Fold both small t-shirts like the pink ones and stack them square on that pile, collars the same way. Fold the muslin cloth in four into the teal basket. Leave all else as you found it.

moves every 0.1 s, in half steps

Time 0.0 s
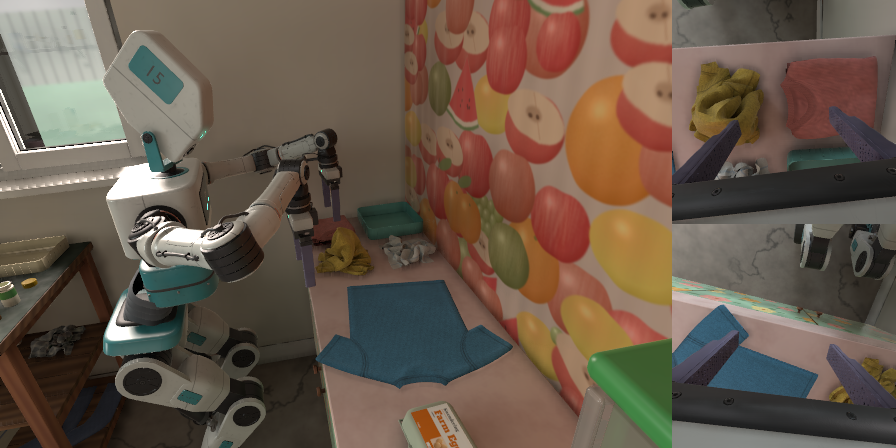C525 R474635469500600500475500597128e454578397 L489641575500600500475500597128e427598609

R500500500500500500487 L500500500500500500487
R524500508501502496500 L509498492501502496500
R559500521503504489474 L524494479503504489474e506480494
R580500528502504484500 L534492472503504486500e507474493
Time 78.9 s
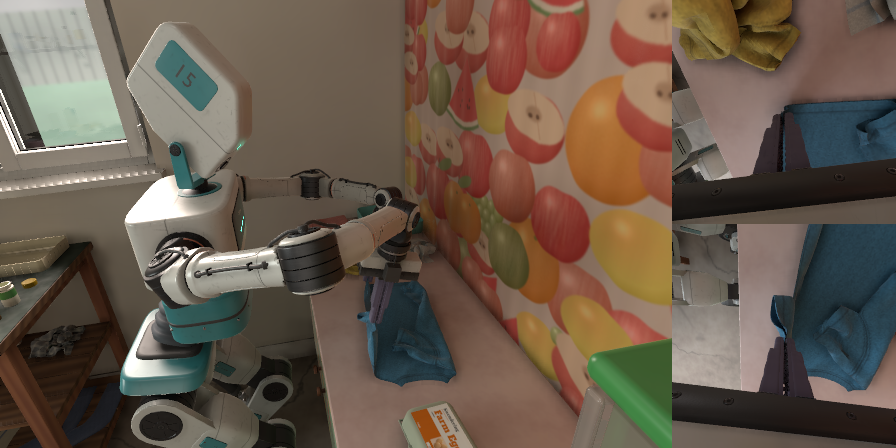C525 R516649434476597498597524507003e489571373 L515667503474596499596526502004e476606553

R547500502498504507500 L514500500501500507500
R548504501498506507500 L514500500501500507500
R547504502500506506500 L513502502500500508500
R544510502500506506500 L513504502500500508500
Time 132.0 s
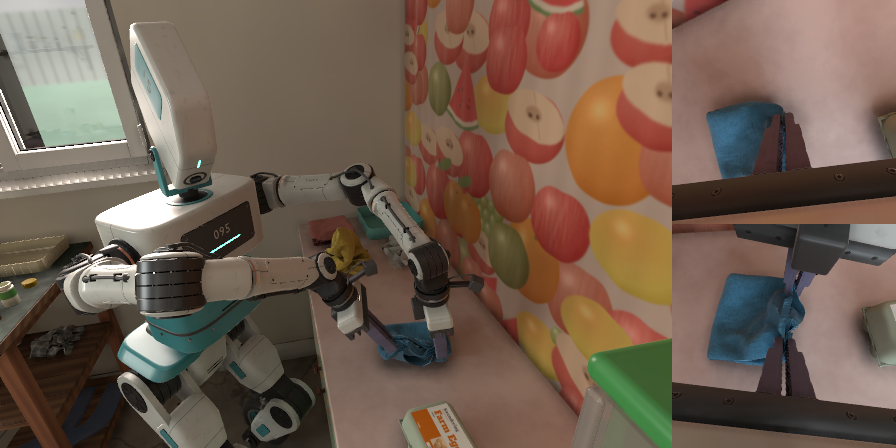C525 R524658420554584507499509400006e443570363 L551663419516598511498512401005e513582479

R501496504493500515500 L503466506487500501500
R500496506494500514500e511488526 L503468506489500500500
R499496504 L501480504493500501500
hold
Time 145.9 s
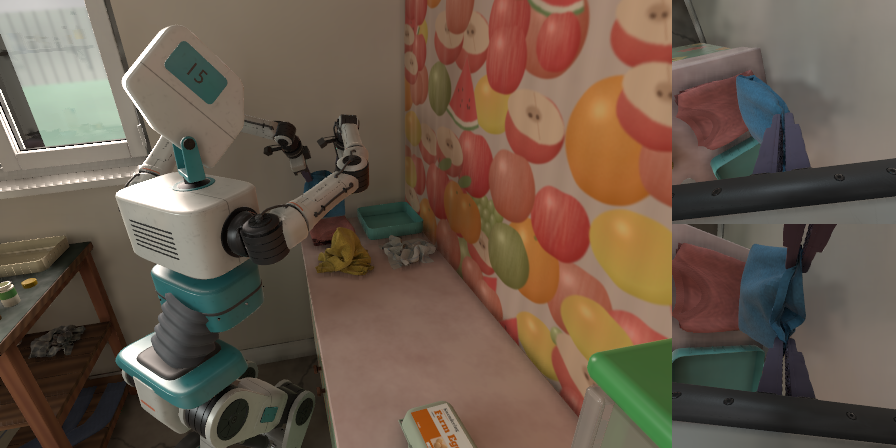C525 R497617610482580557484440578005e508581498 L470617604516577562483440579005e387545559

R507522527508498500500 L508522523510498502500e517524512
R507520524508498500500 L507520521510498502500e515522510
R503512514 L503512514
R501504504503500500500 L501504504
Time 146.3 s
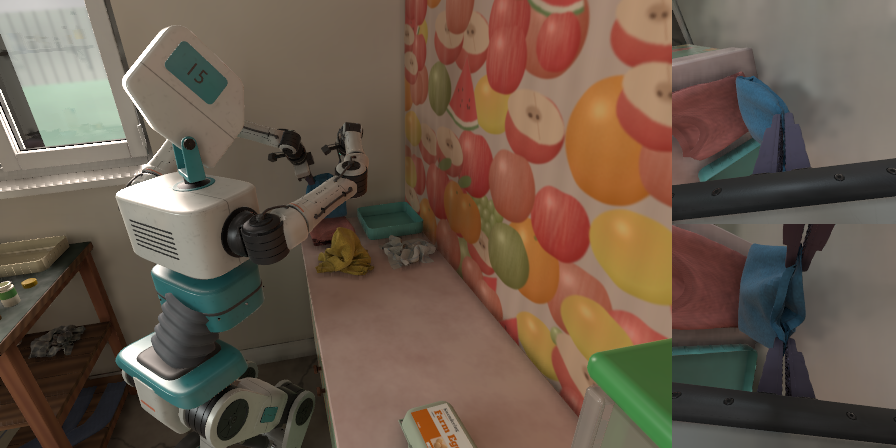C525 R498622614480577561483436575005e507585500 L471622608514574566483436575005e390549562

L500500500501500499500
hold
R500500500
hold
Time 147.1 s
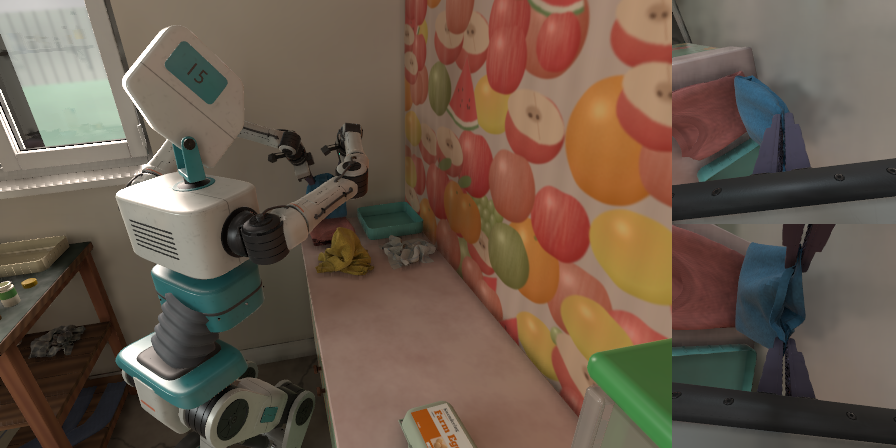C525 R498622615481576562483436574005e508585499 L471622608515573567482436575005e389549562

hold
hold
hold
hold
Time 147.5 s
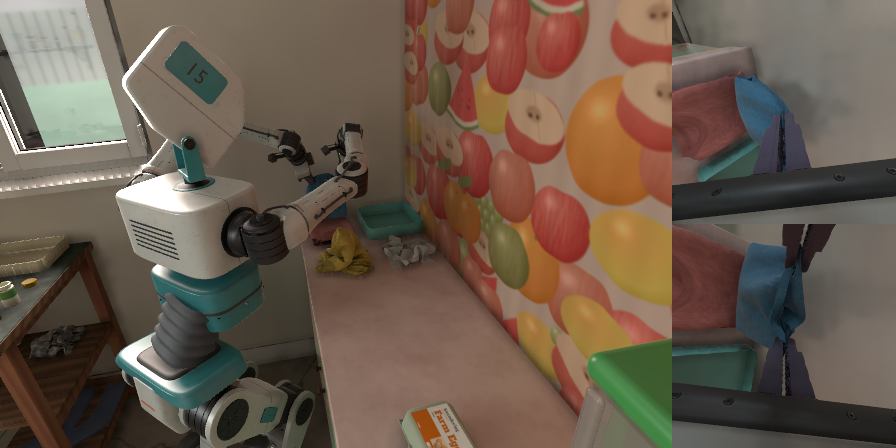C525 R498622615481576562483436574005e508585499 L471622608515573567482436575005e389549562

hold
hold
hold
hold
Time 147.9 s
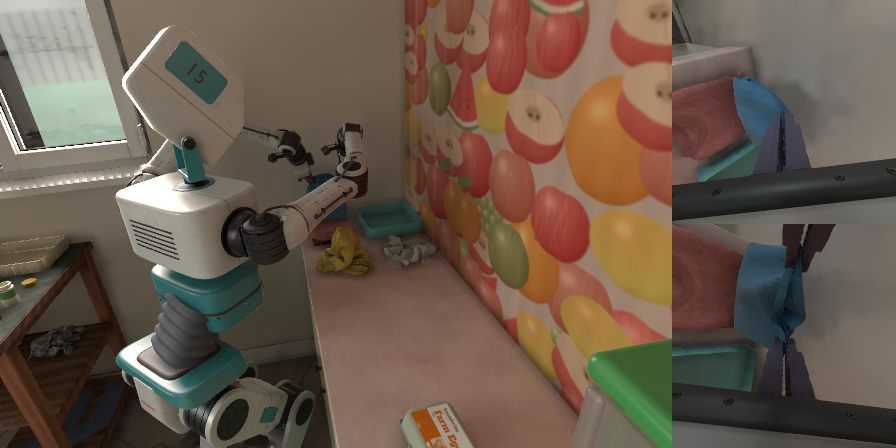C525 R498622615481576562483436574005e508585499 L471622608515573567482436575005e389549562

hold
hold
hold
hold
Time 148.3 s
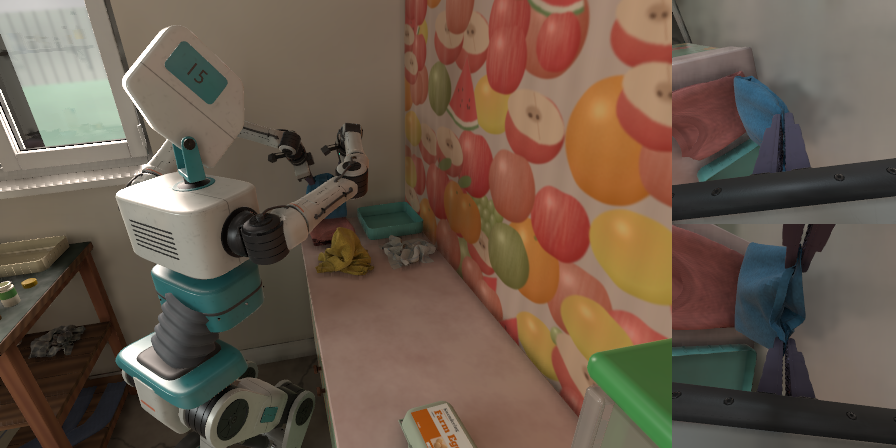C525 R498622615481576562483436574005e508585499 L471622608515573567482436575005e389549562

hold
hold
hold
hold
hold
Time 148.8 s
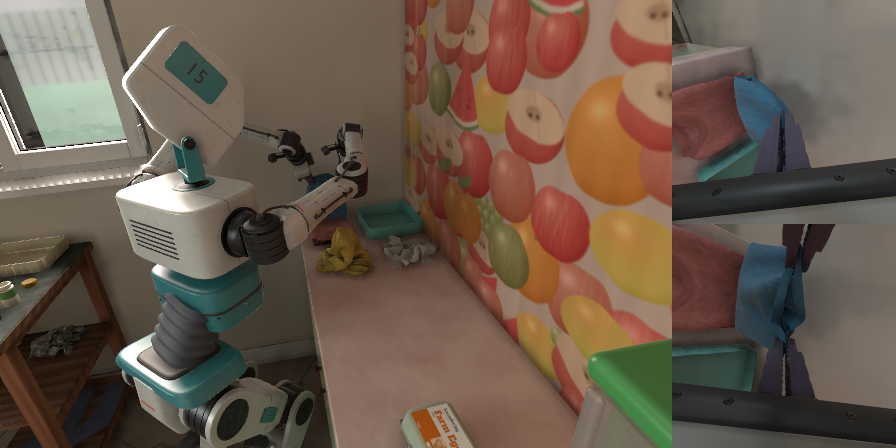C525 R498622615481576562483436574005e508585499 L471622608515573567482436575005e389549562

hold
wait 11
R498500510 L494504508501498504500
R497502520501500501500 L491508517501496507500
R495502524 L490510521501494507500
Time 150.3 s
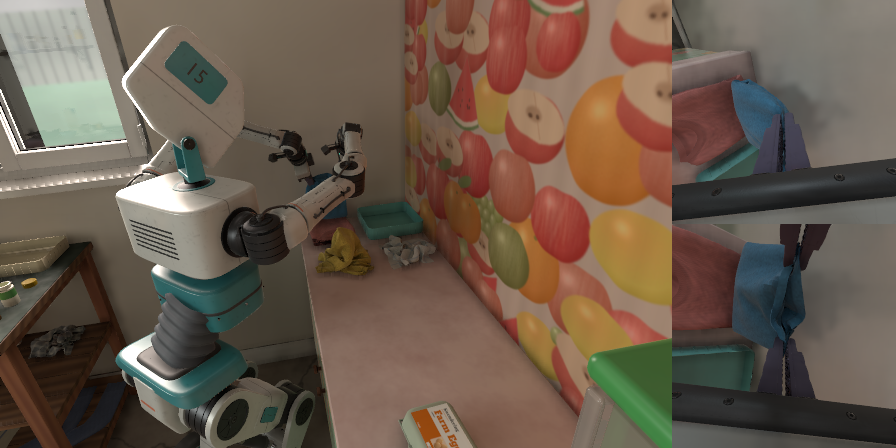C525 R497622617480576562483435574005e505585502 L470623610512573567483435574005e390550562

R497502523503500500500 L491508520501494507500e511518509
R498504518 L493508515501494507500e508522511
R500508517503500500500 L494512514e507520510
R500510514503498503500 L496514513503498503500e506514506
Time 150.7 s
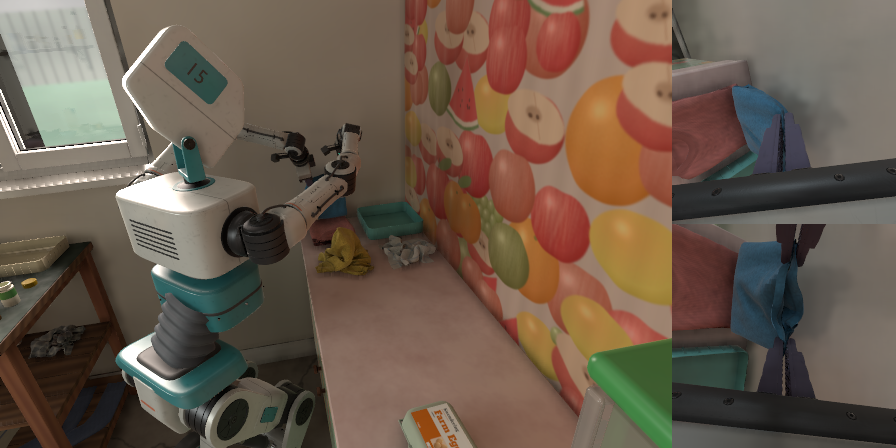C525 R497623621480575563483434573005e499586505 L468625614506574567483434573005e392554564

R498508513 L496512513503496503500
hold
R500502503 L499502501
hold
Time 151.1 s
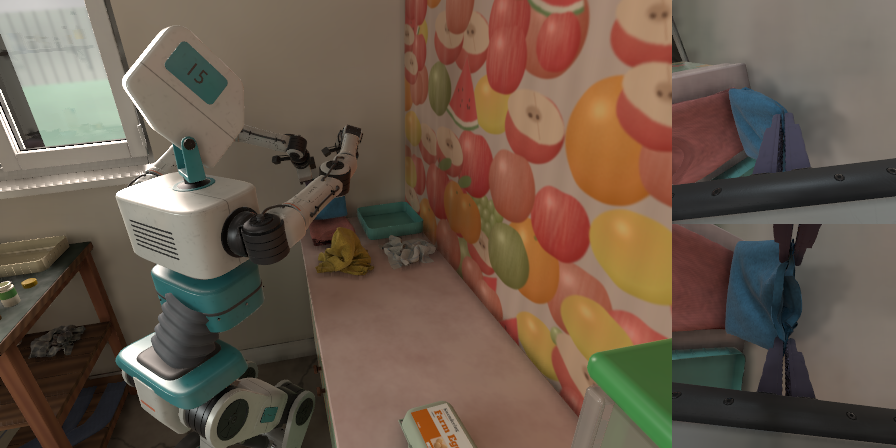C525 R497624623478574563483433573005e496586507 L468627616504573568483433572005e393556565

hold
hold
hold
R500494503507500502500 L499496504507500502500
R500490506513500502500 L498492507511500503500
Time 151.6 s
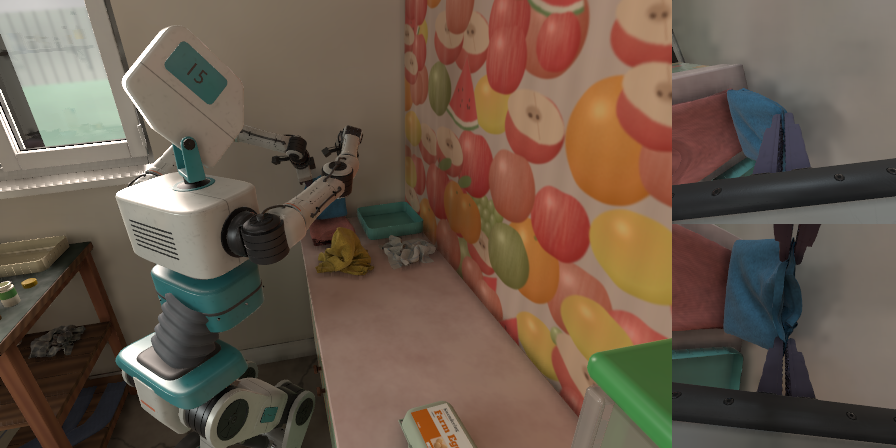C525 R497623623478572566484431571005e498587506 L467626616503571570484431570005e393556564

R500488506516502502500 L500490506514500503500
R496488507514502503490 L498490507514500503500e504502499
R496494507511500503500 L497496508511500503500e501510507
R496502510510498502500 L497502511507500502500e500512508
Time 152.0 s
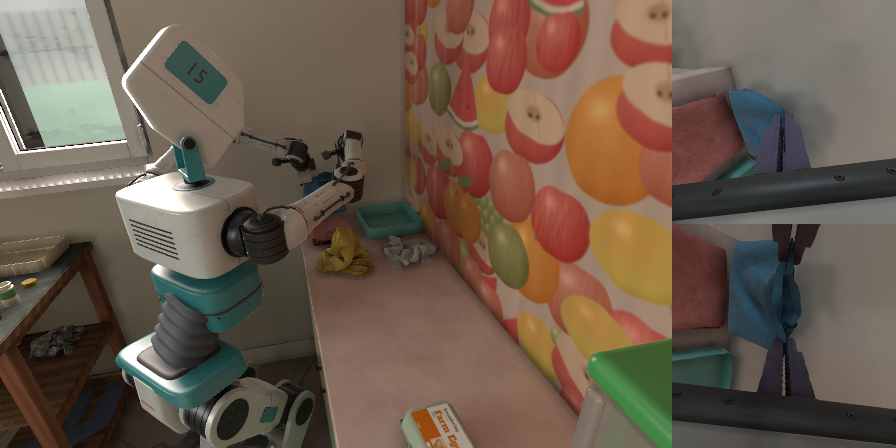C525 R496622625478565572485424564005e505590502 L467625618502565576485425564005e395556564

R498504513507500502500 L497504511507500502500e499508504
R498504510507500502500 L496506510507500502500
R497510506 L497510506
R500516503 L501516501
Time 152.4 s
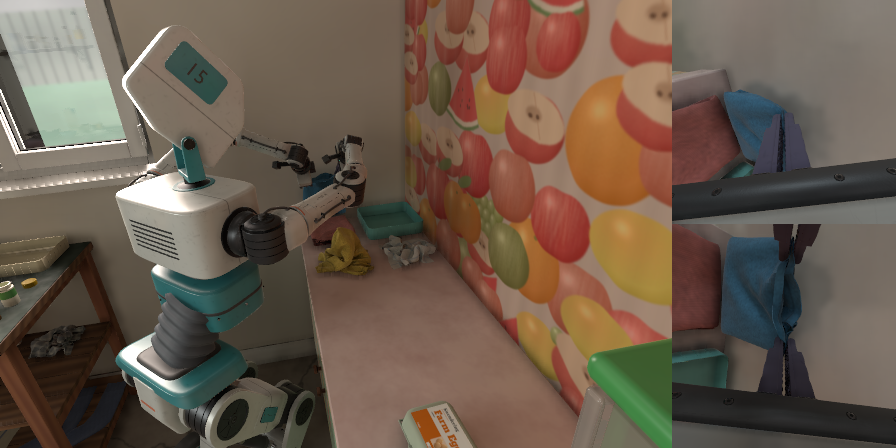C525 R496624626477562575486422561004e505592502 L466626620502562579486422561005e395558565

R500518500 L500518500
R500518497 L501516499e501516510
R503516486497500500500 L504514487499500499500e498520513
R506514475494498500500 L505514476496500499500e500512506
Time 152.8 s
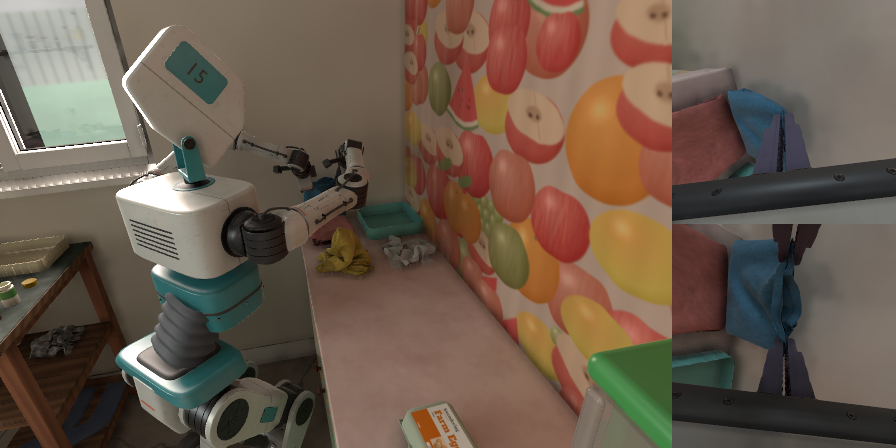C525 R496627624477564574486423562004e507594501 L467630618502563578486423562005e395561567

R509512469493498501500 L506510469493500498500
R508514468492498500500 L508510468493500498500
R508518465492498500500 L509516463493500498500
R511522459492498500500 L509522458492500500500
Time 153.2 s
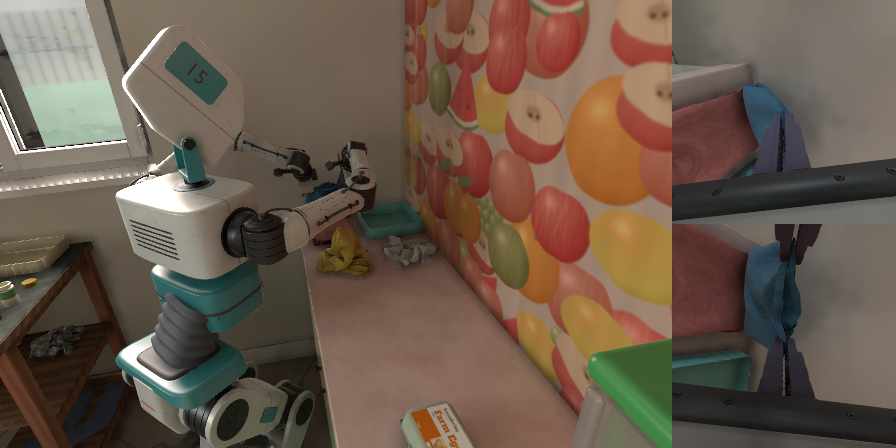C525 R498631617476568569485427566004e512594496 L469633610503567574485427567005e396562566

R511526456492498500500 L511522456490500498500
R511526456492498500500 L511522456492500497500
R509528458489498500500 L511526459493498498500
R509532461489498500500 L509528461492498500500
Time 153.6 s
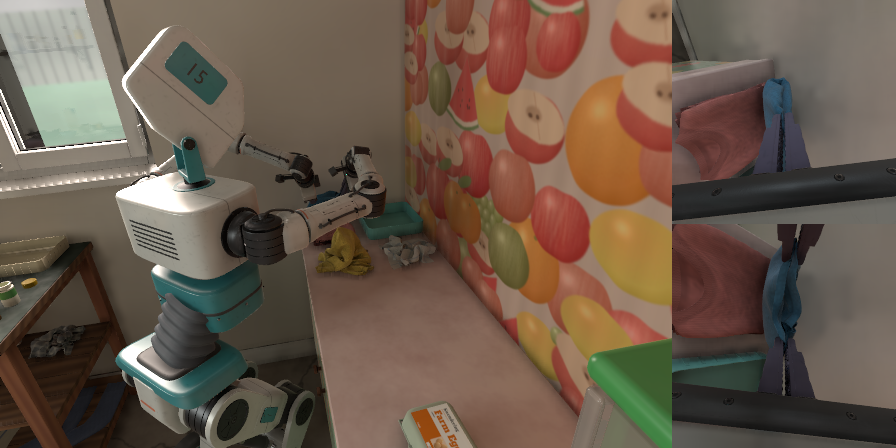C525 R500637607476573564484432571004e518596490 L471639601503572570484432571005e399564566

R509534463492498500500 L509530463489498500500
R508532465492498500500 L509528466490500498500
R505518476 L506516477494500500500
R502504493
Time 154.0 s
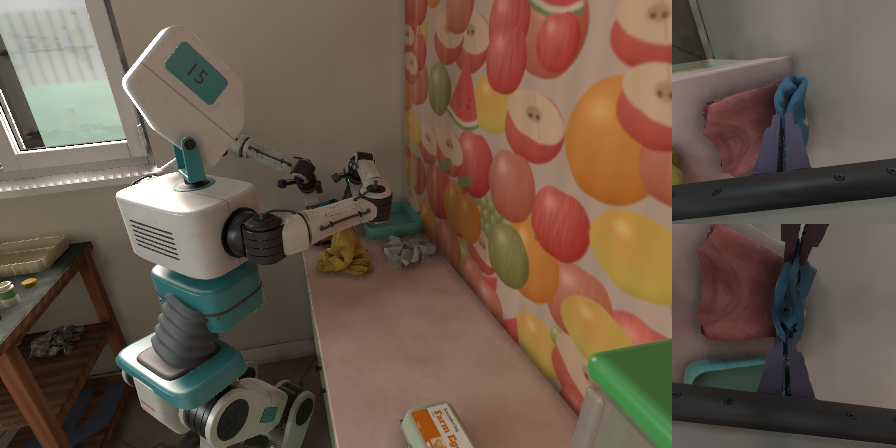C525 R502642601475576561483435574004e521598486 L473643595503576565483436575005e402566565

L500500500
R499500501499500499500
hold
R500498500
hold
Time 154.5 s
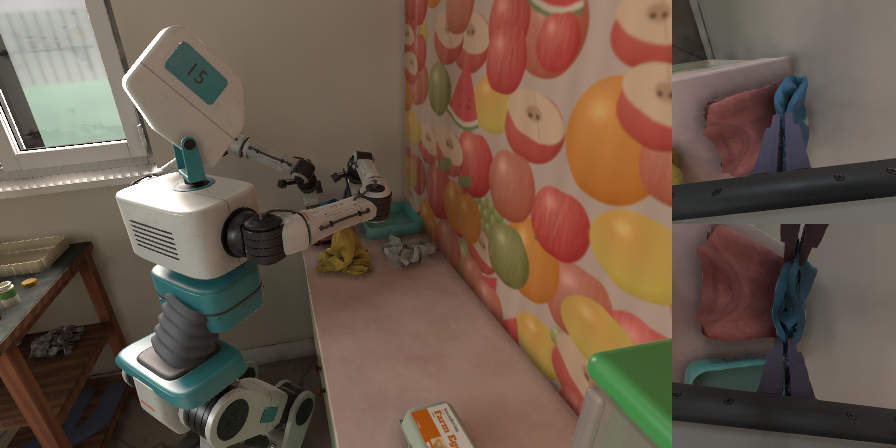C525 R502642601476576560483436575004e521597486 L473644595503576565483436575005e402567565

hold
hold
R503516489494500500500 L503512486496498499500
R506530475489498500500 L506526472490498498500e510506496
R508536468489498500500 L508532468490498498500
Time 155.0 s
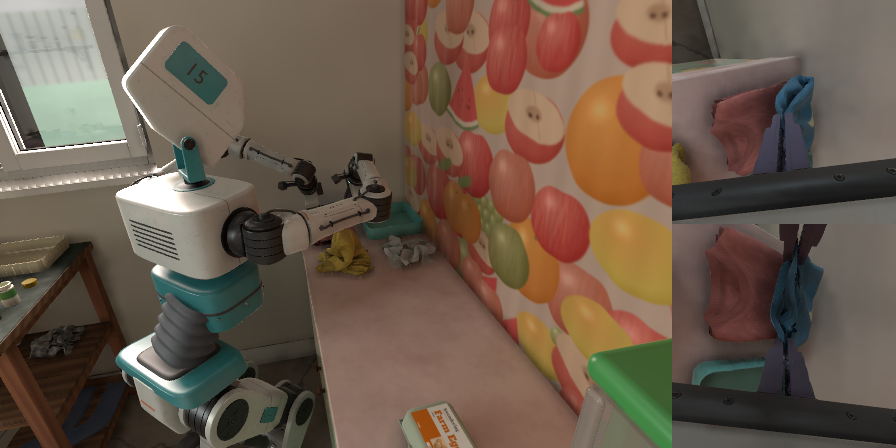C525 R502645599475579557482439577004e521598485 L473646592503578563482439577005e403567565

R506534469489498500500 L506532469489498500500
R505536473487498498500 L505532473487498498500
R503534477487500498500 L503532477487498498500
R503532477487500498500 L502530479487498498500
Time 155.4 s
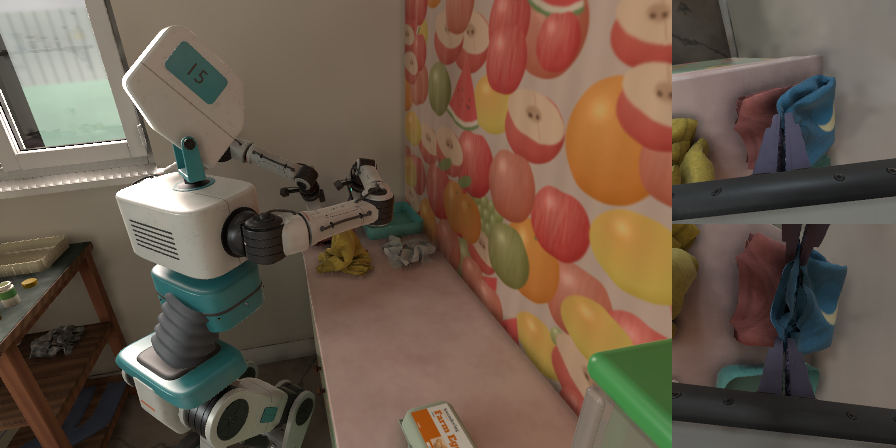C525 R504653593475583550481446582004e522599484 L474653586502583556481446582005e404571565

R503532477487498498500 L505530479489500500500
R502530484492498500500 L503528483492500500500
R502526487493498501500 L502526487494498500500
R503524489 L502524490494498500500
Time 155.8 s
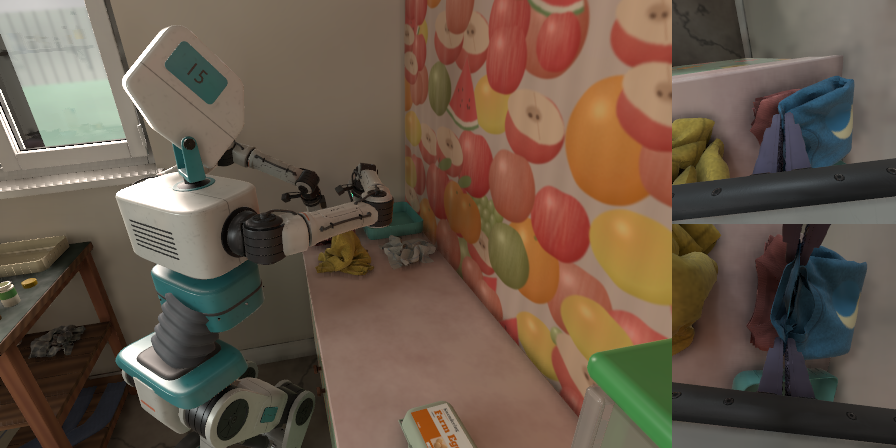C525 R504659589475587543480452585004e522601484 L475660582502586550480451585005e405575566

R500522492496500501500 L502522490494500500500
R500514494 L502514493
R500506497497500500500
hold
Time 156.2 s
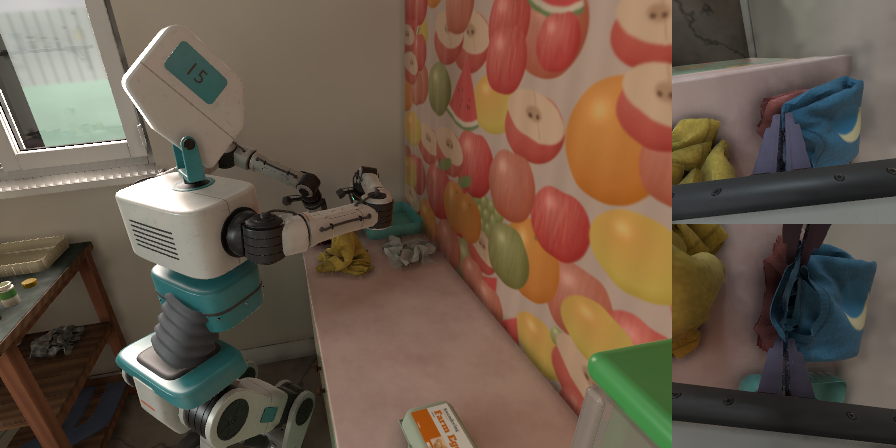C525 R504662588474587542480453586004e522602484 L475662581502587549480452585005e406577566

R500502500
hold
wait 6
R497500491 L496504490496500501500
R493498484499498499510 L492502483496500504510
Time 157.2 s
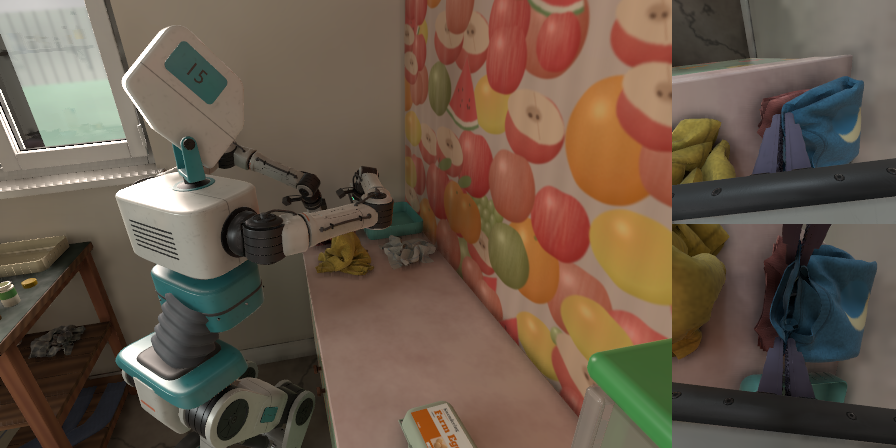C525 R504662587474587542481453586004e522602484 L475662580502587549480453586005e406577566

R497496483499498499509 L495500480494500503508
R502496484496500499522 L500502480494500500521
R503496486 L503500483494500500500e500494497
R504496487496500499500 L503496486493500498500e500490497
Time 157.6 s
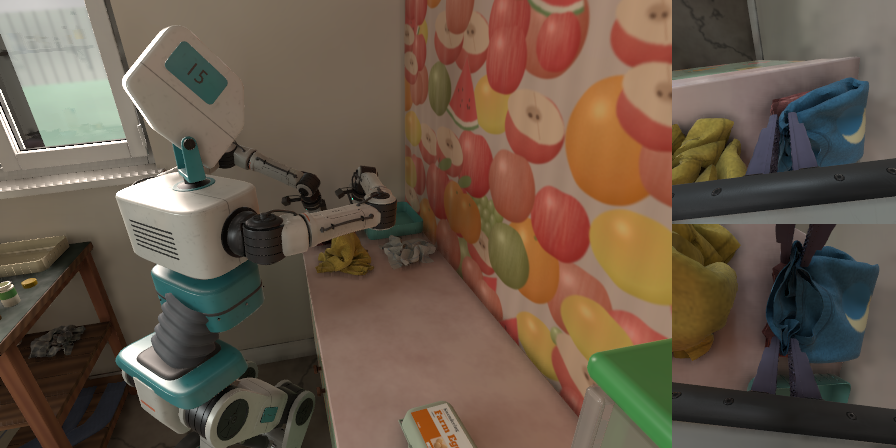C525 R504662583475588540480455587014e524601481 L475662576501589546480455587013e406576565

R506498486493500498500 L503496486493500498500e494496503
R503498486490500498500 L503500486492500497500
R505500479489500497500 L505502479489500497500
R506500472489500497500 L506500472487500498500
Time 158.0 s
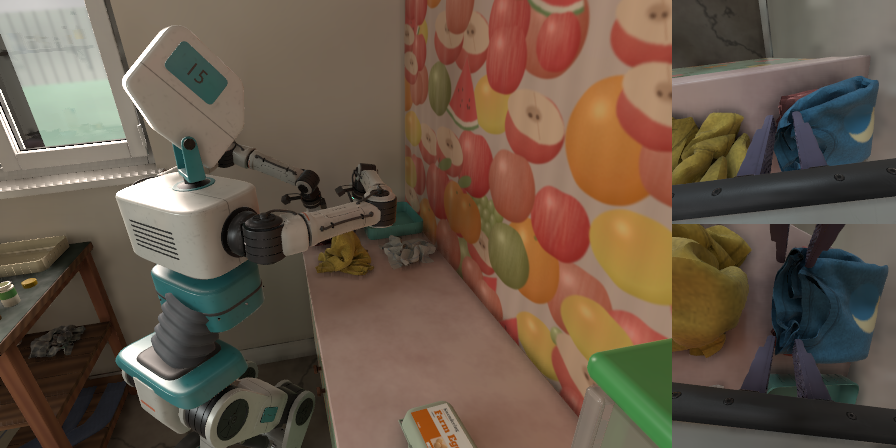C525 R505661580477591534479461590026e524599482 L476662573503592540479462590026e405576566

R508500468486500497500 L508500468487500498500
R509496466486500497500 L508494468487500496500
R509468469486498497500e503470500 L506468469487500496500
R509440472487500498500e499456501 L502440470489502494500
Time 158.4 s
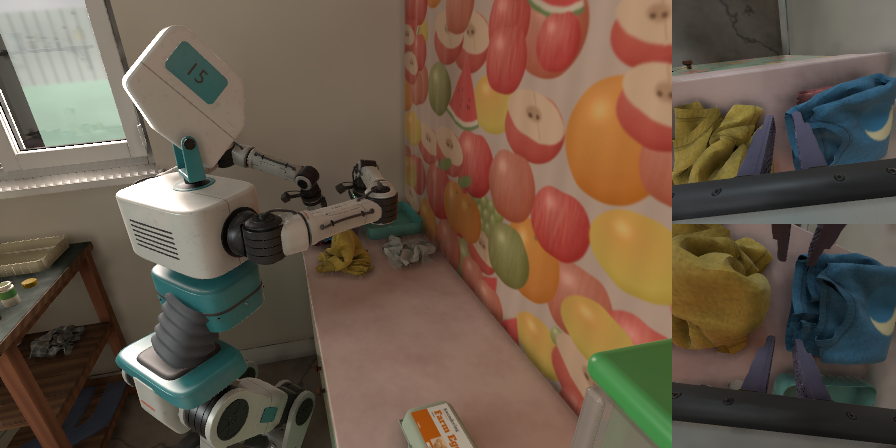C525 R507658572479595524478471593026e524595481 L477659566505595531479471593026e404575567

R506430475490504498500 L493430476492504494500e472466508
R508432476492508500503 L488432481493508496503e469462508
R508432476496508501500 L486432483494510497500e470462507
R506434475496508501500 L485434484496510499504e469468505
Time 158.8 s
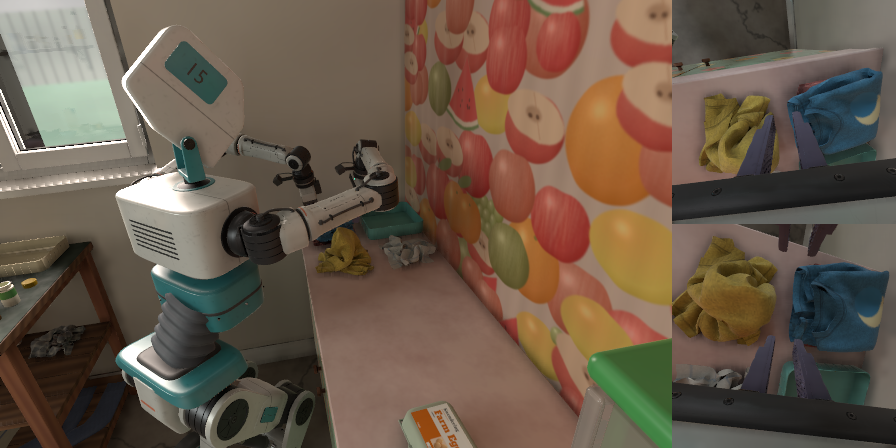C525 R509643567480596520482476596026e525586479 L475643561511596525483477596026e398568568

R505432476494508500500 L485432484497510497500
R505438479494508500500 L485438484496508496500
R503462486 L492462491
L499490496499502501500
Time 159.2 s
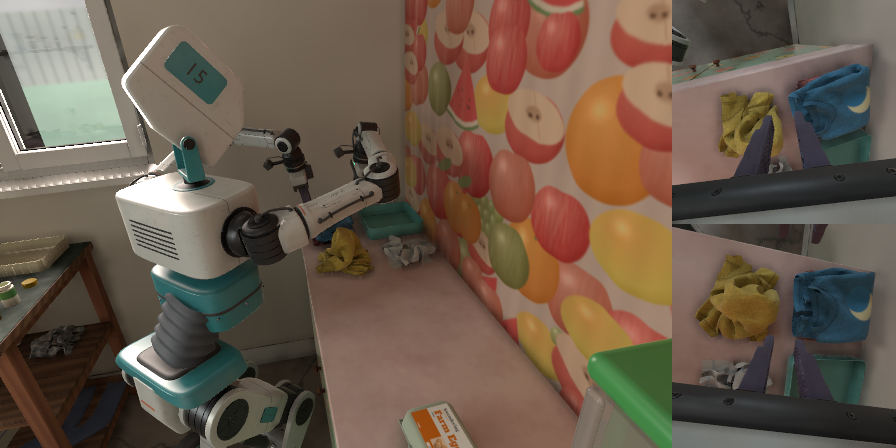C525 R510630562481596518487479597029e525580477 L472631558515596522488480597030e392562569

hold
hold
hold
hold
R501500499
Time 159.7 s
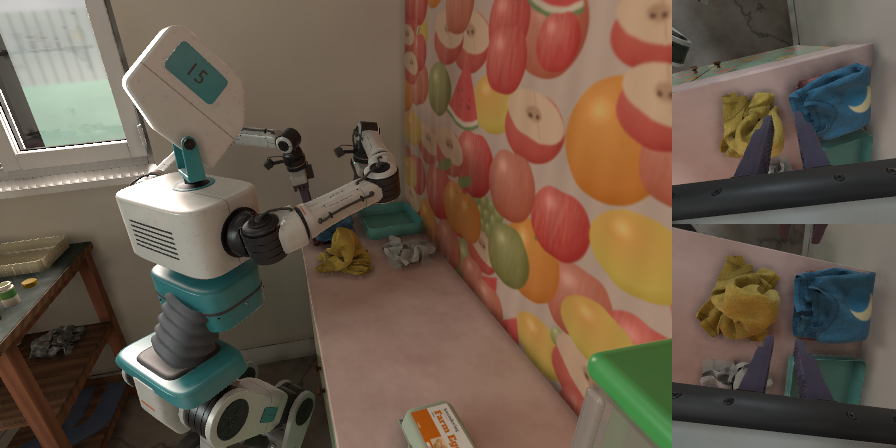C525 R510631562481596518487479597029e525580477 L472631558514597522489480597030e392563569

B500500495
B500500486
B500500475
L501500499 B500500464
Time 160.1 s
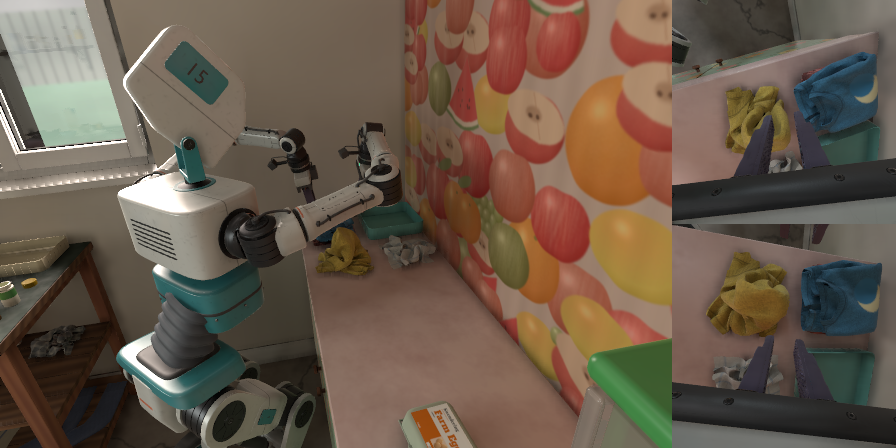C525 R515631556482596519493479598029e526580471 L477631554515597521494480598030e397563569

R501500499 B500500455
L501500499 B500500447
R501500499 B500500440
L501500499 B500500434
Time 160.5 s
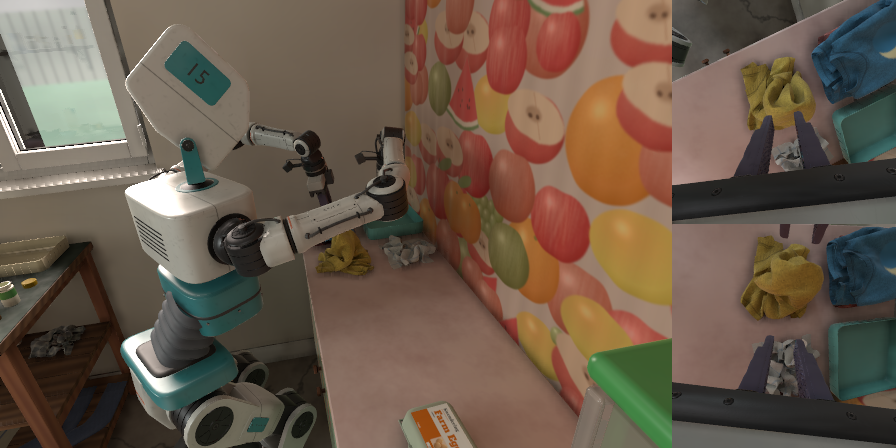C525 R530631535485596522510479597029e526580451 L492631539518597518511480597030e414563569

B500500429
R500500500500502500500 B500500425
B500500423
R500500497 B500500423
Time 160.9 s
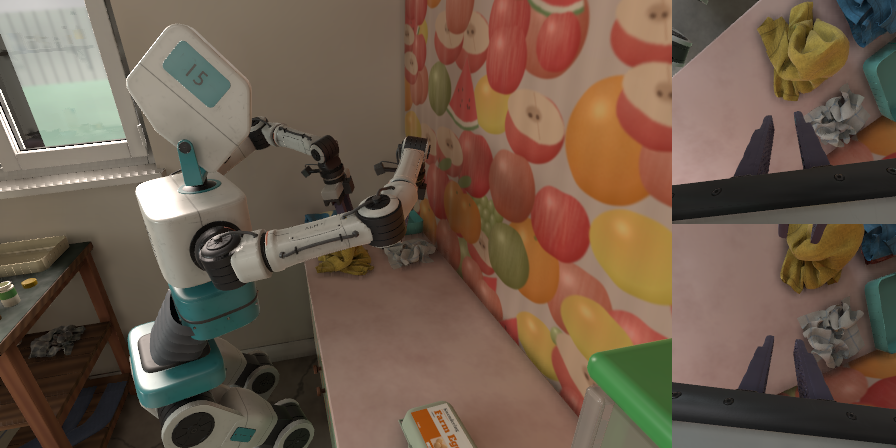C525 R543631503491596525533479592029e520580423 L507631516522597513533480592030e438563563

B500500423
R500500500 B500500425
B500500429
B500500434
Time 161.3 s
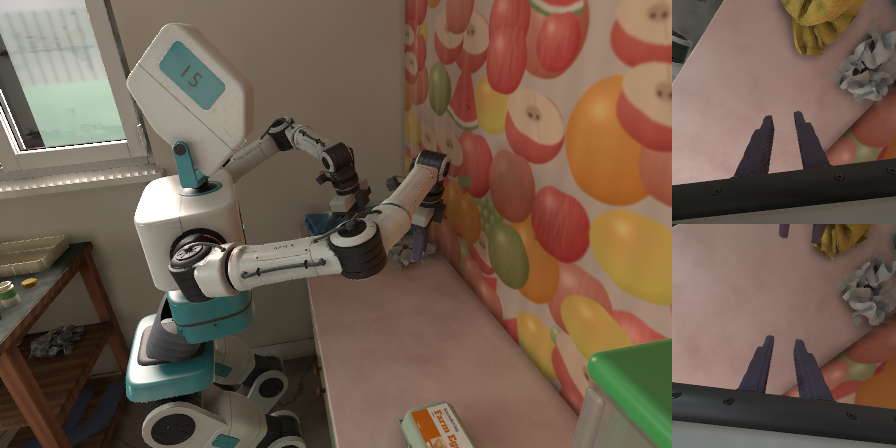C525 R548631470497596526553479582029e507580396 L516631490524597508553480582030e460563551

B500500441
B500500448
R500500503 B500500456
B500500465
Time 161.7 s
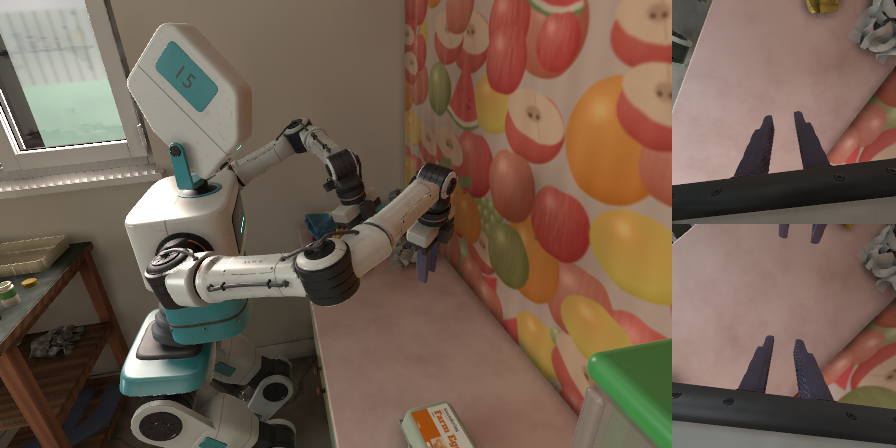C525 R547631448501596527565479573029e495580380 L519631472525597504565480573030e474563541

B500500475
L500500503 B500500486
R500500503500498500500
hold
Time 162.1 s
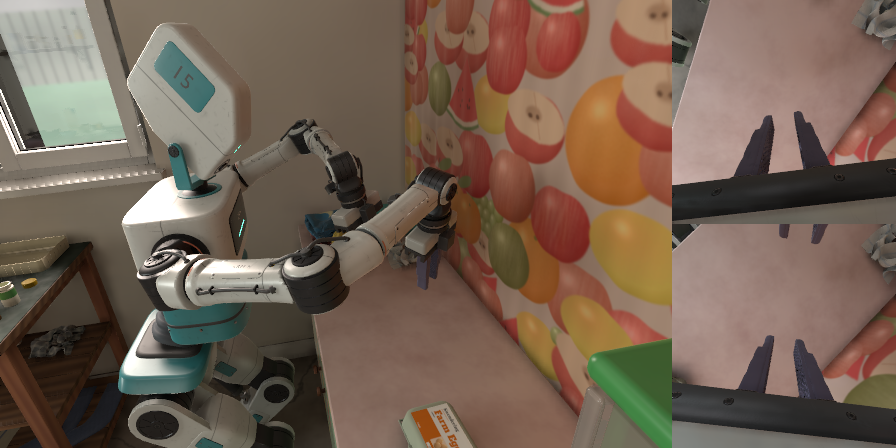C525 R547631443502596527567479571029e490581376 L519631468525597503568480571030e477563537

hold
L500500500
hold
hold
L501502544500496506500
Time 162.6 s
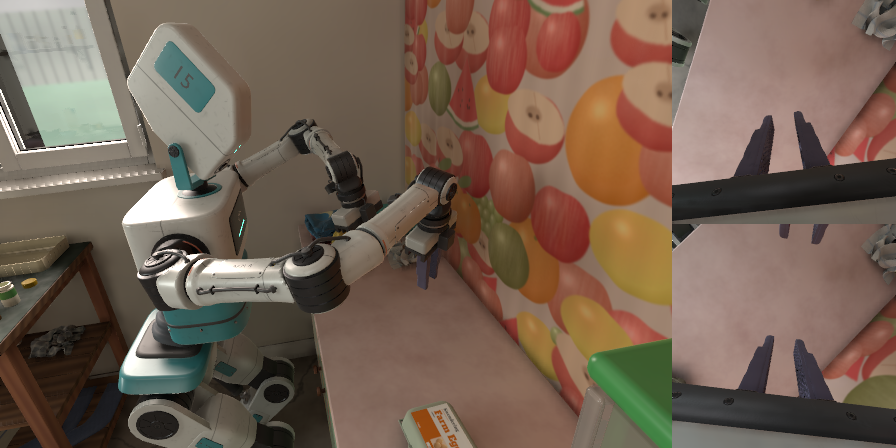C525 R547631443502596527567479571029e491581376 L519631469525597503568480571030e477563537

L503506589497494511500
L504506605496492513500
L504506602497492514500e477512575
L502506600500492514500e473510567
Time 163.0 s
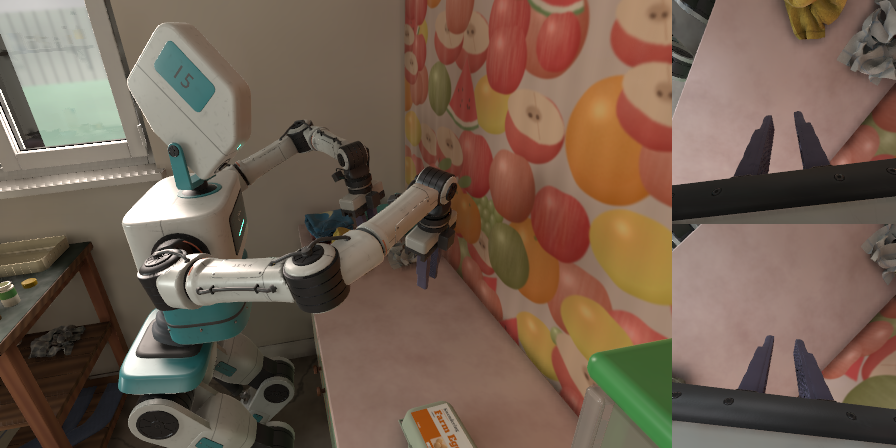C525 R547630443502596527567479571029e491580376 L520632492515599502565489575030e473566555

L502506603500492514500e472516563
L502506603498492513500e472520560
L504506602498492513500e472518555
L502504600498494513500e472514546
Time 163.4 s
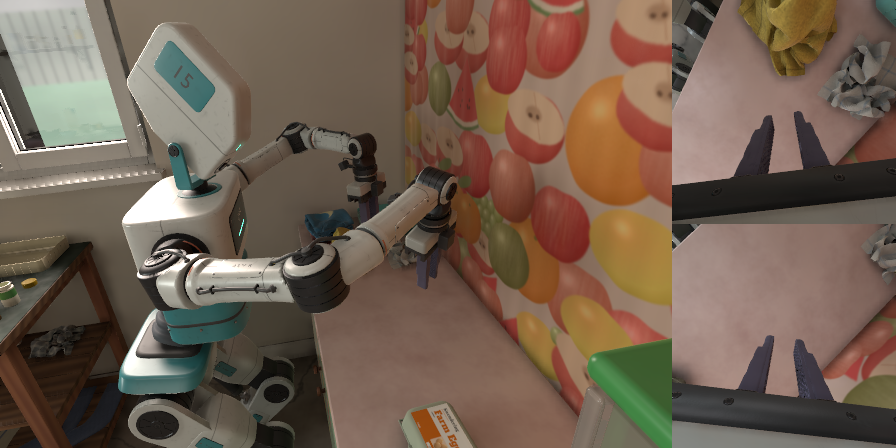C525 R547630443502596527567479571029e491580376 L521634515505600501561496579030e467570568

L502508600498492513500e472514540
L502514598500490508500
L501522593500490503500
L500526592501490501500
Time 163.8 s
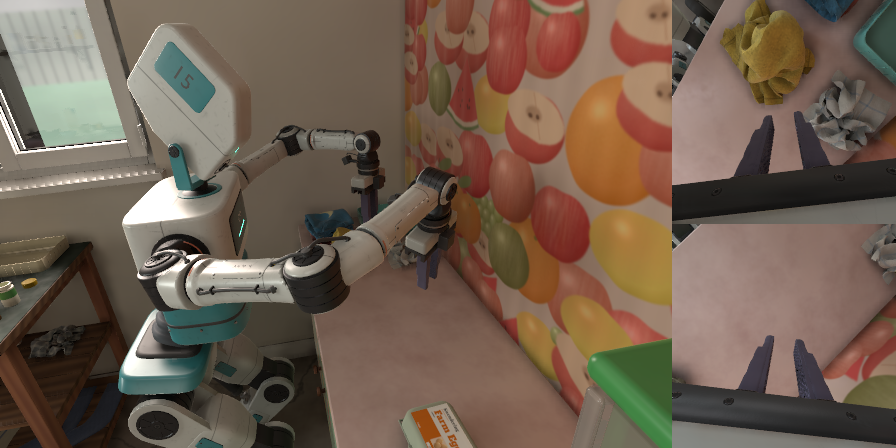C525 R547631443502596527567479571029e491581376 L521637537500600499556501583030e460574578

L498526593503490500500
L498526590501490499500e464514535
L498528585501490499500
L499538554
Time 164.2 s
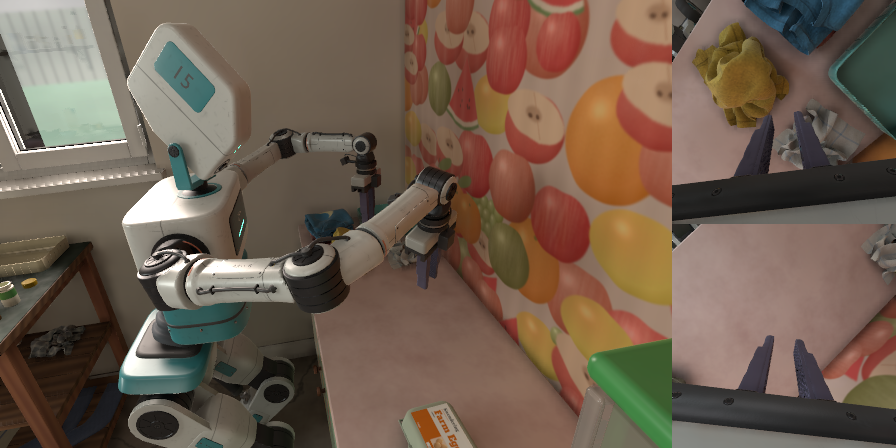C525 R547630443502596527567479571029e491581376 L521644556500600500549500587030e452578586

L500552520500498500500
L500556506
L499552504
L499530501
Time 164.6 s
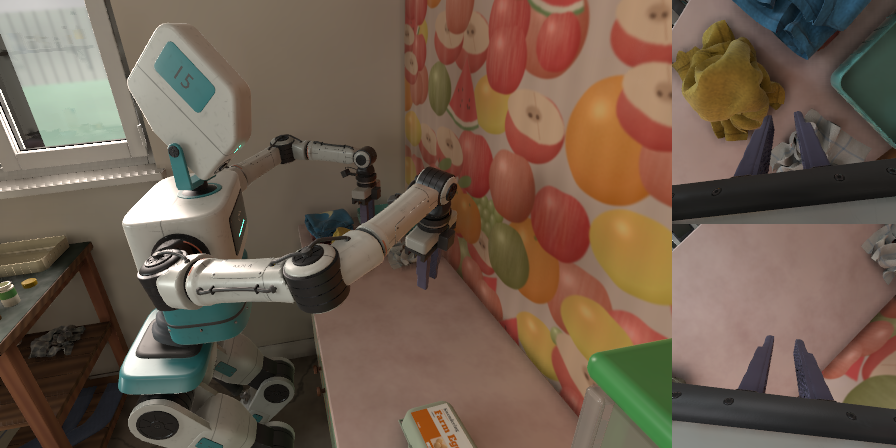C525 R547631443502596527567479571029e491581376 L520655557500600500549500587030e452583588

hold
L501500499
hold
L500504500500502500500
L494520503497516503500
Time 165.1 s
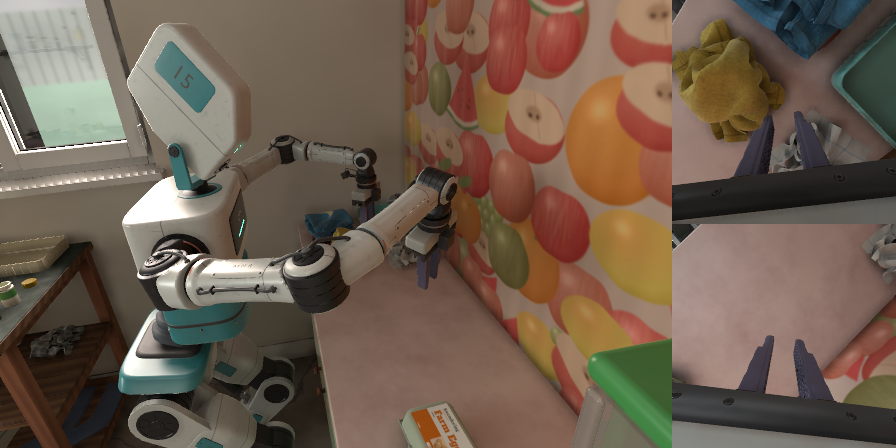C525 R547631443502596527567479571029e491581376 L520656557500600500550500587030e452584588

L487538507494528506497
L484548510493534507500e494516506
L486546508493534504500e500514503
L490540504497520503500
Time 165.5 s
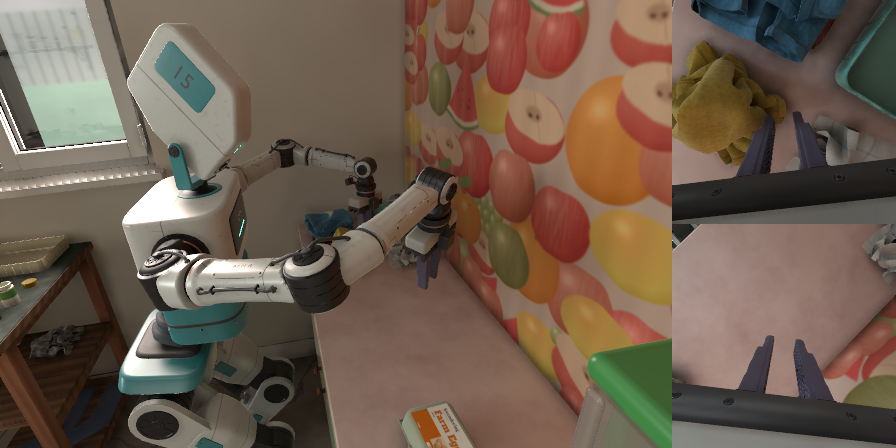C525 R547631443502596527567479571029e491580376 L517665559495600495569507572027e451588589

L493536498
L496534496
L496530496
L496520496500500500497
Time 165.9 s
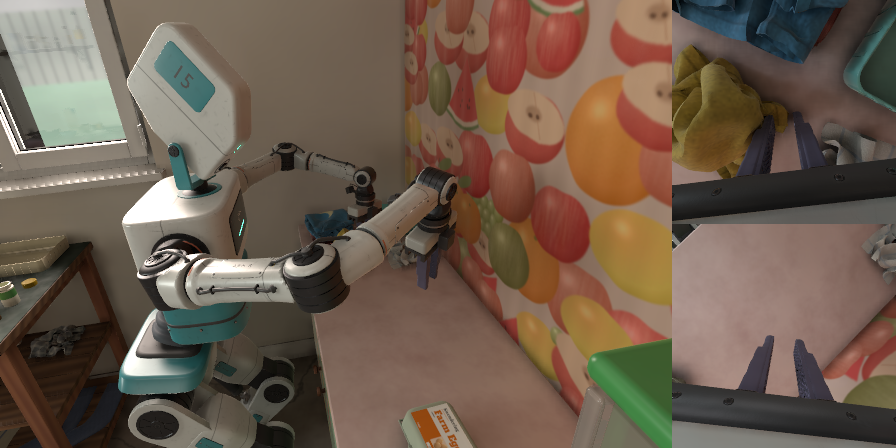C525 R547631443502596527567479571029e491580376 L516673558495600496570507571027e451590589

L497506497500500500495
hold
L499500499
L497500497500500500497
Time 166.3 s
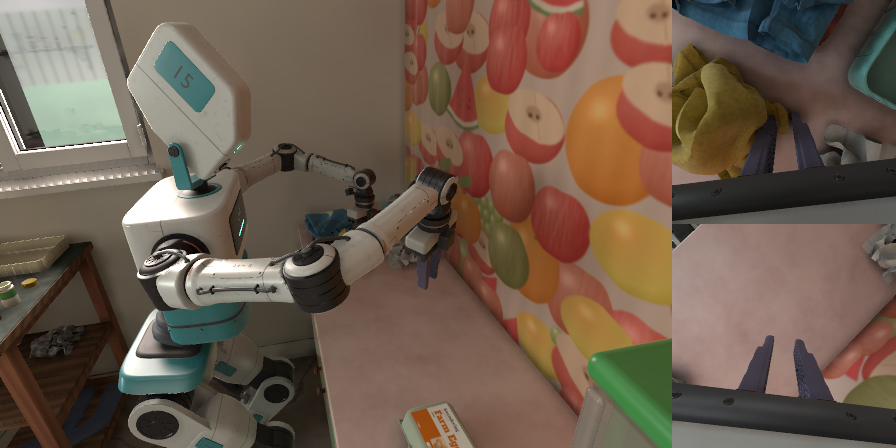C525 R547631443502596527567479571029e491580376 L516674558495600496570507571022e451591589

L497500497500500500478
L494500494
L493500493
L494500494
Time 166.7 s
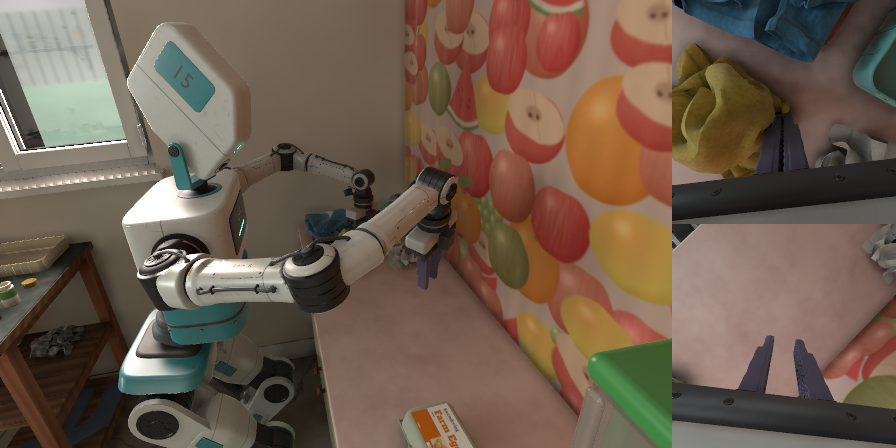C525 R547631443502596527567479571029e491580376 L515673557495600496571507571002e451591589

hold
hold
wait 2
L501498501
L504488504
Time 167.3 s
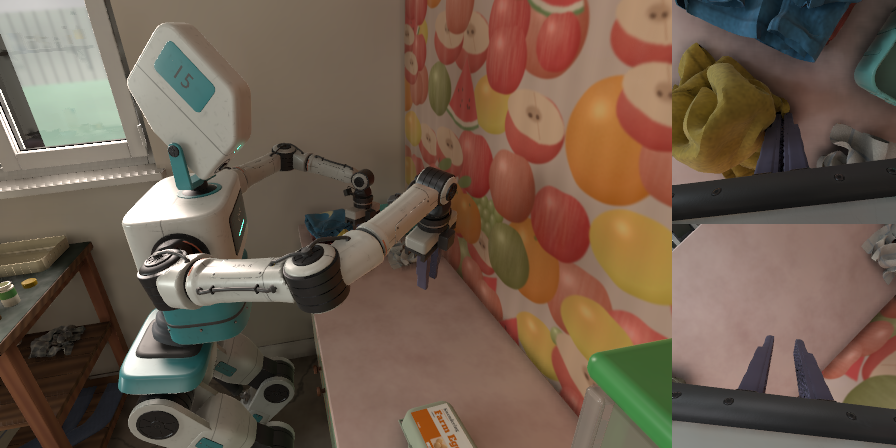C525 R547631443502596527567479571029e491580376 L514673557494600496571507571002e451591589

L510474507
L511468509
L510470510
L506482506
